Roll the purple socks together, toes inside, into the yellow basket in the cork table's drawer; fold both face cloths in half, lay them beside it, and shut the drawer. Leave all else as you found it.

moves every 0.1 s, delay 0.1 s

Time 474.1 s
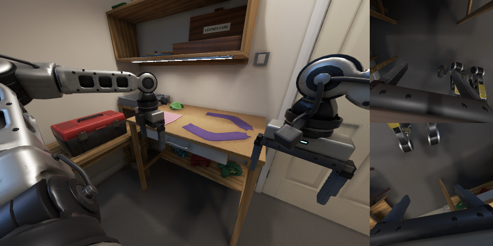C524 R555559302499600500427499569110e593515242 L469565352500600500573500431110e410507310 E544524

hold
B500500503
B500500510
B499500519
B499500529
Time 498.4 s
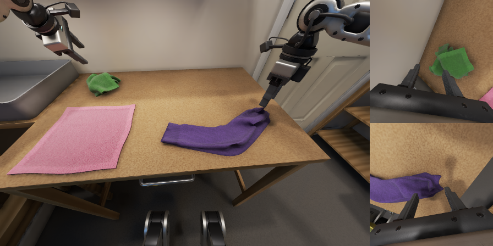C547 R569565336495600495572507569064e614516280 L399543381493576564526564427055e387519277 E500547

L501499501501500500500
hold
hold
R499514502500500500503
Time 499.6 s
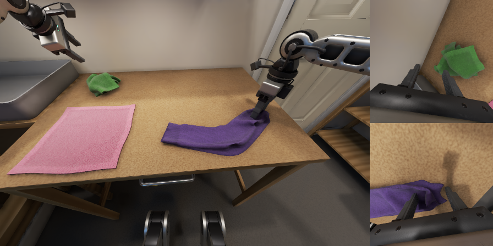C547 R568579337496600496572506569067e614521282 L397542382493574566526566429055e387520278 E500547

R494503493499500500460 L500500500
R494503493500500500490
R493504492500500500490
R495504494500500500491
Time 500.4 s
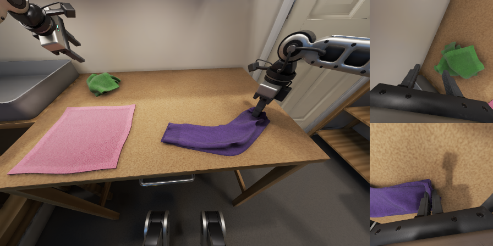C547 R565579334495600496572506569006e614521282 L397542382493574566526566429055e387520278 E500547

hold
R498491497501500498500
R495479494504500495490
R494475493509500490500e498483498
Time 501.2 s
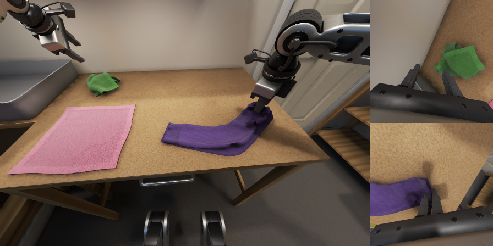C547 R561568330518597518570475567005e612514281 L397542382493575566526566429055e387520278 E500547

R491499490518500480500
R490504489518500480500
R488508487517500482500e465485525
R486513485511500489500e467485521
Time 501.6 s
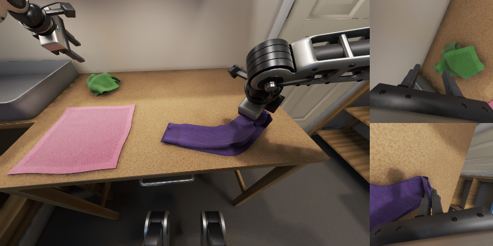C547 R557568325543580542557440556005e604509288 L397542382493575566526566429055e387520278 E500547

R487515485504500496517e475494515
R492511490
hold
hold
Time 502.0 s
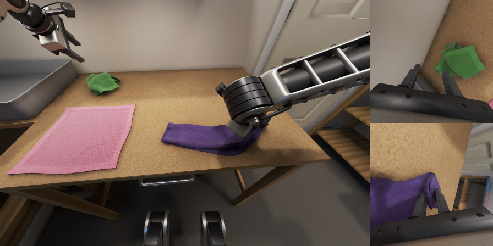C547 R552573320548574547553432552022e593506295 L397542382493575566526566429055e387520278 E500547

hold
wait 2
R495487495497500503500e500484493
R490475491494500507505e503475486
R491475492490500511500
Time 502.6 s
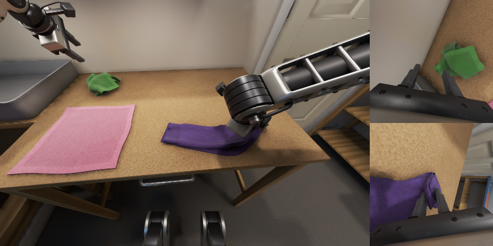C547 R552571319547575546554434553022e593504293 L397542382493575566526566429055e387520277 E500547

R497483497486500514509
R505490504482500519500
R509494509479500523509
R512497511477501524500
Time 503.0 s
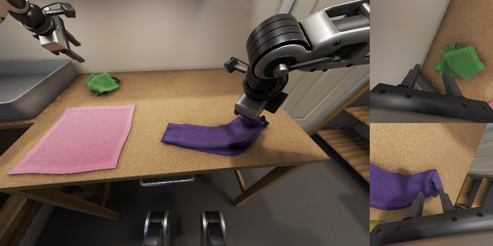C547 R550563318530591529565458563036e603502285 L397543382493574566526566429055e387520278 E500547

R512498511477500524510
R512497511477500524500
R511497511479500523500
R507498507487499514500
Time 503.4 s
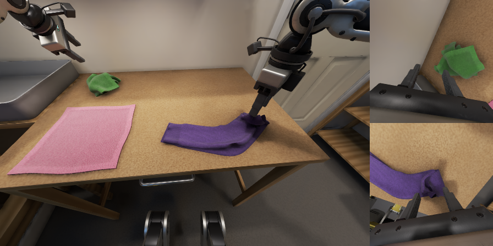C547 R555562323495600495572507569055e613511279 L397542382493574566526566429055e387520278 E500547

R502499502495499505500
hold
hold
hold
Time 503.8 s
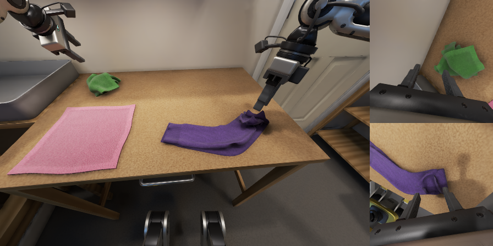C547 R557561324482597483569524568055e614514279 L397542382493574566526566429055e387520278 E500547

hold
hold
hold
hold
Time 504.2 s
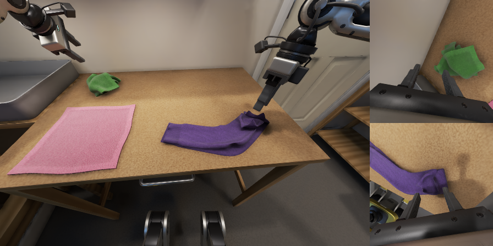C547 R557561324483597483570524568055e614514279 L397542382493575566526566429055e387520278 E500547

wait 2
R502515504500500499506
R504530508501500499511
R504534509
R503528507e499506503
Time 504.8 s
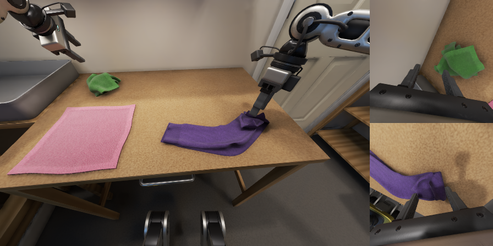C547 R558569326484597484570523568066e614516280 L397542382493575566526566429055e387520277 E500547

R501522504
R501517502
R501510500
hold
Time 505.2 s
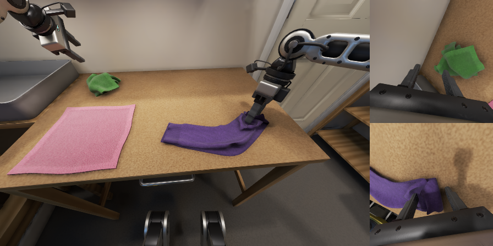C547 R558577328484597484570523568066e613519281 L397542382493574566526566429055e387520278 E500547

R500504499500500499460
R500503499500500500460
R500502499499500500460
R500500500500500500474
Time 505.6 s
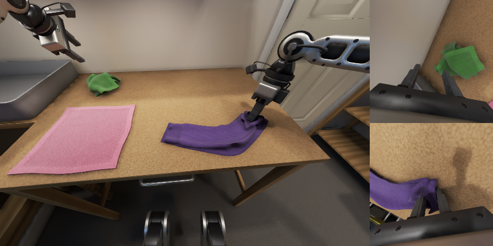C547 R558578328484598485570522568014e613519281 L397542382493575566526566429055e387520278 E500547

R500500500500500500500
hold
hold
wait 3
R496488497506503494500
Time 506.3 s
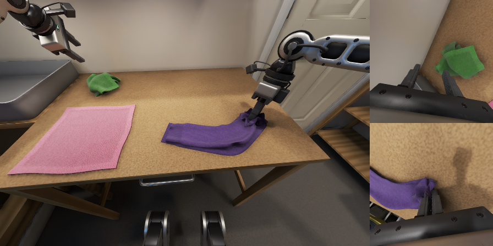C547 R558578328484598485570522568006e613519281 L397542382493574566526566429055e387520278 E500547

R492476493511505487500
R489472491514505484500
R489477490514506483500
R488483490515507481500
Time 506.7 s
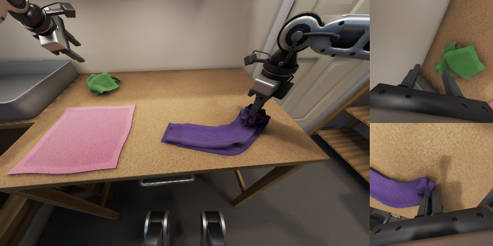C547 R555569325501600501576498565006e612513281 L397542382493575566526566429055e387520278 E500547

R486487488515507479500
R484491487515508478500
R483494486515509479500e455473523
R482501486513510479500e445476525
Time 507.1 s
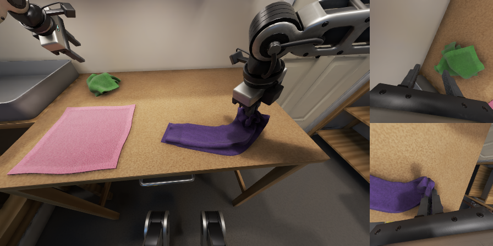C547 R549564319532592521576461552006e602503287 L397542382493575566526566429055e387520278 E500547

R481506485512510479500e435478524
R481511484509511484500e435483518
R480515483506511490500e442488512
R481519483503511495500e451495508
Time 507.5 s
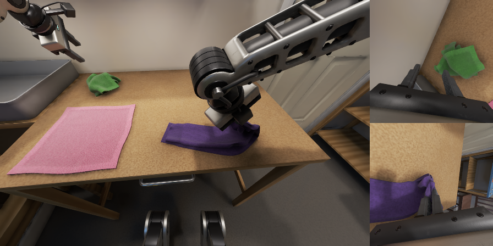C547 R541567313559576528569435533006e576493296 L397542382493575566526566429055e387520278 E500547

R482519484501510498517e464503508
R488513490500506500500e481507506
Re495503502
hold
